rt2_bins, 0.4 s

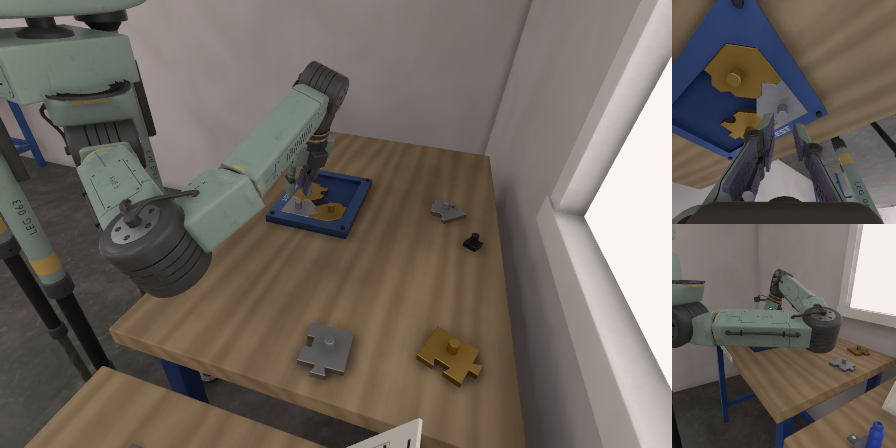R 496 228 78, -33 15 -93, -42 -91 1, 24. Base. Camera 892 -337 461, -38 73 -57, 87 49 5

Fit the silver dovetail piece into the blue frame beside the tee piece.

0 166 83 139 117 100 134 169 128 128 128
